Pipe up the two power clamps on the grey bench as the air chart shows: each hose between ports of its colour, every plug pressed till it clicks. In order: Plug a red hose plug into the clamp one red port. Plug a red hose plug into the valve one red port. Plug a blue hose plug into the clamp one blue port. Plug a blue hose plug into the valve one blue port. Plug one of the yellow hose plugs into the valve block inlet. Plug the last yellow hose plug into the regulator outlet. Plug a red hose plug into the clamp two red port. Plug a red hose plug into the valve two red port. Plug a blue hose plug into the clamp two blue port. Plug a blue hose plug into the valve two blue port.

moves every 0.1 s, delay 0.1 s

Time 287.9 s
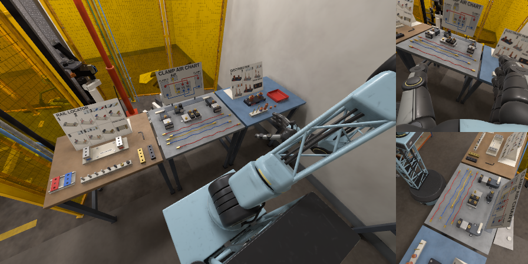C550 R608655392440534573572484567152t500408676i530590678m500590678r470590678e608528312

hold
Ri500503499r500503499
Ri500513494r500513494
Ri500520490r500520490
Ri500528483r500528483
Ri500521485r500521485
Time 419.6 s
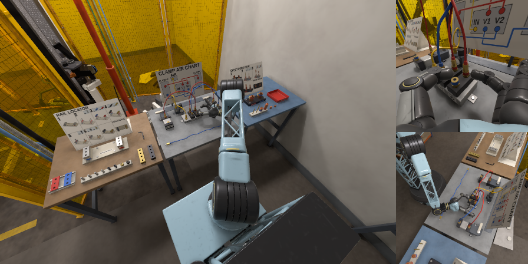C550 R506703487411512544546515588034t500471658i530625657m500528660r470624658e543592402

R497492477489514496500r500502498
R494492476488514496500r500504496
R491492475488514497500
R487492474489514497500
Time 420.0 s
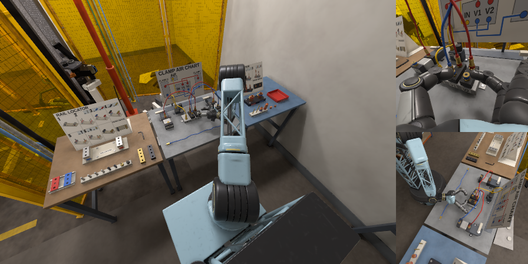C550 R505700477424525559564526572032t500471658i530624658m500527660r470622660e537573396

R485492474489515497500
R482492474488515497500
R479492473488515498500
R477493473488514498500
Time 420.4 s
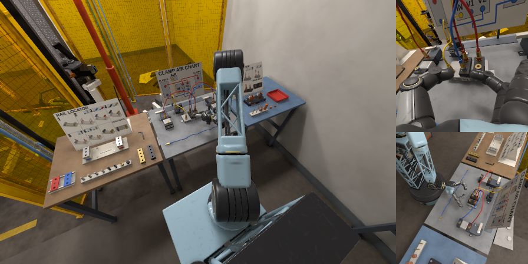C550 R499697466439539570579534551032t500471658i530624658m500527660r470622660e527557388

R474494473488514499500
R473494474488515499500
R472495474488515499500
R471496474488515499500e462475473
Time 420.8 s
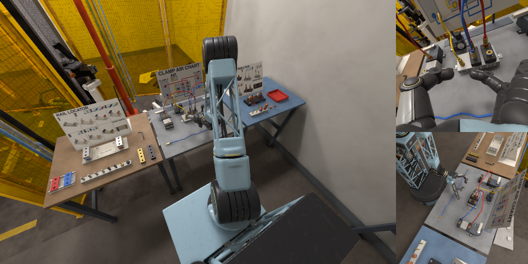C550 R489695454456552573588539526032t500471658i530624658m500527660r470622660e515544378

R470497474488515499500e460478472
R469498475488515500500e462480471
R469500476488515500500
R470501477487514500500
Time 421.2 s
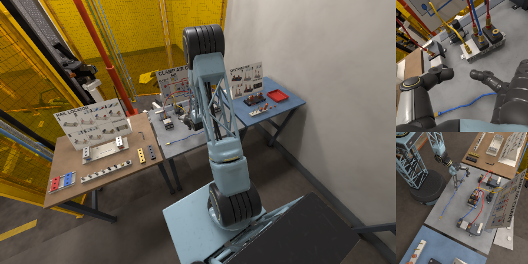C550 R478695443471565570591542498032t500471658i530624658m500527660r470622660e500536366

R470501479487514500500
R472502480487515501500
R472504480487515501500
R473505481487514501500
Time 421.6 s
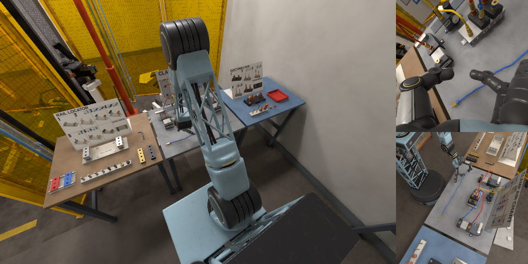C550 R466696432485577561587540471032t500471658i530624658m500527660r470622660e487532355

R475506483487513500500
R477507484487513500500
R480507486488512501500
R483507489489510501500
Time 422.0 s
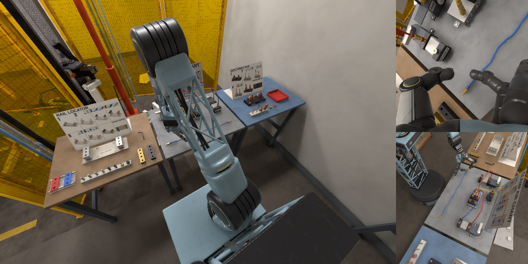C550 R457699424495588547579533448032t500471658i530624658m500527660r470622660e472533344

R486507491490509501500
R486508491490509501500e456518474
R486509490489510501500e454522474
R485510490489510501500e459524479
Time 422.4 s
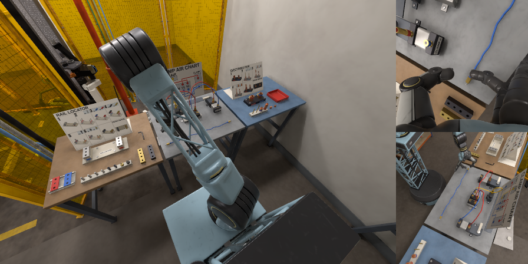C550 R451703419498594534569525432032t500471658i530624658m500527660r470622660e455539334

R489512490487511500500e466525487
R490514489486512501500
R490516490486513501500
R492517491485512501500
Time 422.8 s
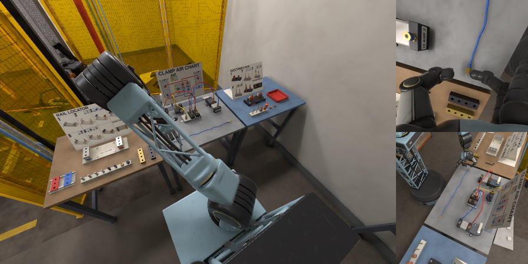C550 R446708414501599515556512418032t500471658i530624658m500527660r470622660e443550332

R494517492485511501500
R497512495489508501500
R499506498494504501500
hold
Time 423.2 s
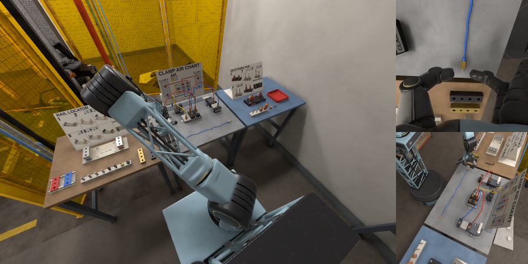C550 R443714410502600497543496410032t500471658i530624658m500527660r470622660e441557336

hold
hold
hold
R501500500
R502500500
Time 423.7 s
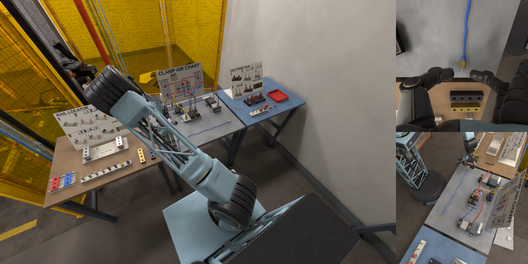C550 R443714411501600496543496410032t500471658i530624658m500527660r470622660e441557337

hold
hold
R500502500
R500515498501499499500
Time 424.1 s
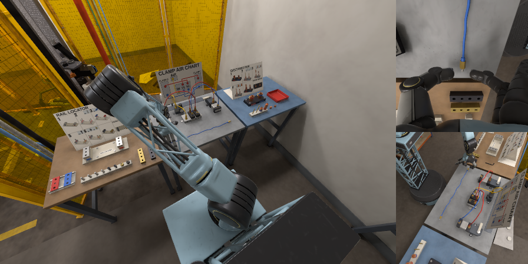C550 R444714411501600496543496410032t500471658i530624658m500527660r470622660e441557337

R500528496
R500529496
R501520498
R502513500
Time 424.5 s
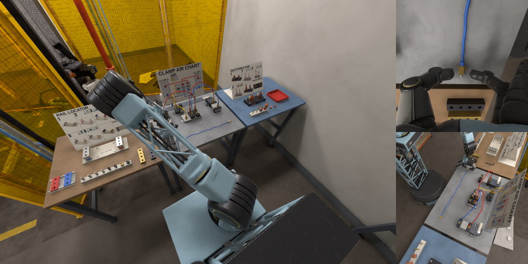C550 R444725409502600497543496410032t500471658i530624658m500527660r470622660e439564341

R500509500
R499505500
hold
R501500500
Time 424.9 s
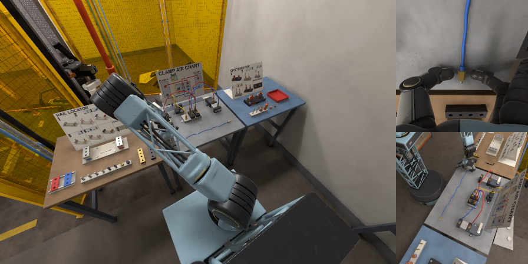C550 R444728409502600497543496410032t500471658i530624658m500527660r470622660e439565342

hold
Rt500501500m500498500r500503497
Rt500504500m500495500
Rt500505500m500495500
Rm500495500
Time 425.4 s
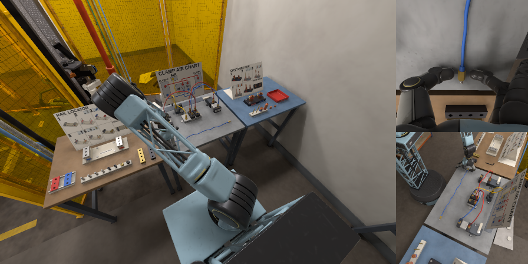C550 R444728409502600497543496410029t500472658i530624658m500525660r470621660e439565342

Rt500503500m500495500
Rt500503500m500495500
Rt500503500m500495500
Rt500504500m500495500
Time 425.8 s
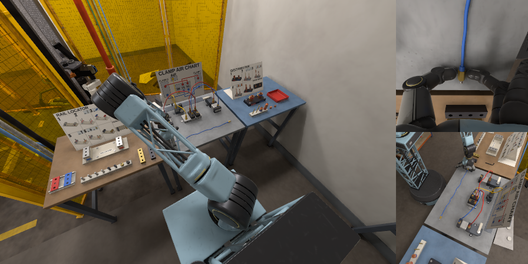C550 R444728409502600497543496410018t500477658i530624658m500518660r470621660e439565342

Rt500504500m500495500
Rt500504500m500495500
Rt500502498m500495497r500503497
Ri500499501r500502498
R500499500t500504498i500498502m500494497r500501499
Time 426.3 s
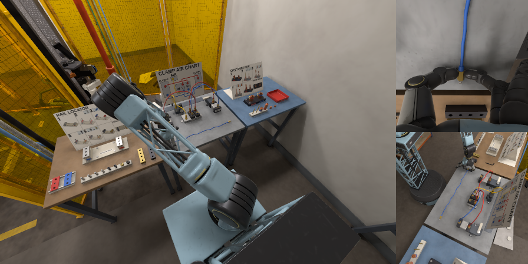C550 R444728409502600497543496410010t500480658i530624658m500513660r470620661e439565342

R500493500i500497502r500501499
R500486500
R500482500i500499501m500494498r500501499
R500483499t500504498i500496503m500493497
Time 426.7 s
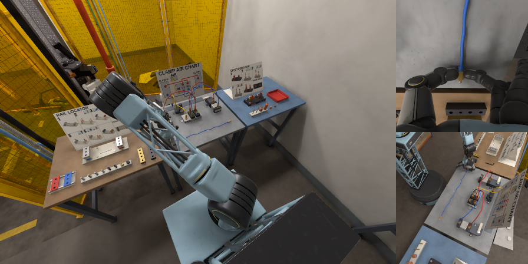C550 R444724409502600497543497410008t500481658i530620660m500512660r470618663e439562340

R500490499t500505498i500494504m500492496
Rt500506497i500496503m500491495r500502498
R500500501i500497502m500490495r500502499
hold
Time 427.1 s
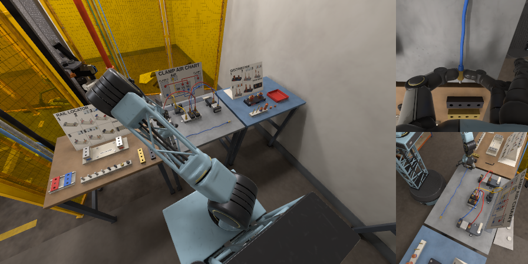C550 R444720409502600497543496410008t500481658i530616664m500512660r470616665e440560339

R500499501501499500500t500507497i500497502m500489494r500502498
R501494501505494499500t500508496i500497502m500488493r500499500
R501488502509488499500i500497502m500487493r500496503
R501485503511485499500t500509495i500497502m500486492r500494504
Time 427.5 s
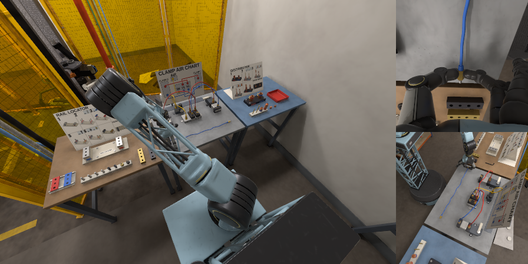C550 R444719410503600502549500413007t500482658i530613666m500512660r470616664e441557336

R501486506512485499500
R501487509512485500500t500510495i500498502m500485491r500495503
R500486512513485500500
R500486515513486500500i500497502m500483490r500497502
